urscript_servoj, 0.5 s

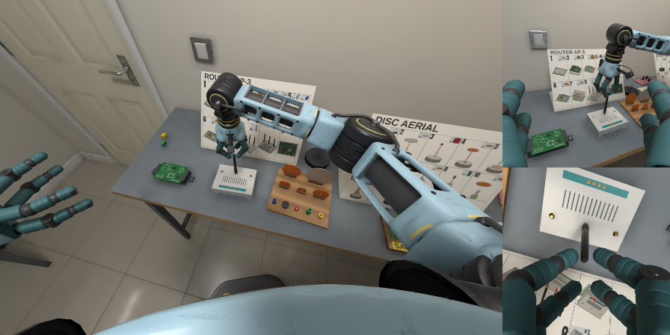R joints 74 11 -74 76 -113 96 153, 523 -7 999, 8 -1 -100, 4 100 0, 13, tips 18 -15 131, 19 14 131, -19 12 131, -19 -12 130. L joints -27 16 59 140 -64 77 -134, 339 303 1181, 71 -70 -7, -70 -71 7, 112, tips 19 66 131, 19 -66 131, -19 -66 131, -19 66 131. Torso joints 767. Base. Camera 125 -9 1457, 57 -8 -81, -14 -99 0
servoj([1.2882, 0.1841, -1.2934, 1.3204, -1.9758, 1.6744, 2.6774]) # right
rq_move(226) # right
set_thumb([0.018, -0.015, 0.131]) # right
set_index([0.019, 0.014, 0.131]) # right
set_middle([-0.019, 0.012, 0.131]) # right
set_ring([-0.019, -0.012, 0.130]) # right
servoj([-0.4795, 0.2752, 1.0364, 2.4392, -1.1161, 1.3494, -2.3437]) # left
rq_move(0) # left
set_thumb([0.019, 0.066, 0.131]) # left
set_index([0.019, -0.066, 0.131]) # left
set_middle([-0.019, -0.066, 0.131]) # left
set_ring([-0.019, 0.066, 0.131]) # left
set_torso([0.767])
set_base([0.000, 0.000, 0.0000])

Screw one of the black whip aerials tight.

servoj([1.3190, 0.1940, -1.3369, 1.3189, -1.8777, 1.6011, 1.8366]) # right
rq_move(225) # right
set_thumb([0.019, -0.015, 0.131]) # right
set_middle([-0.019, 0.014, 0.131]) # right
set_ring([-0.019, -0.014, 0.132]) # right
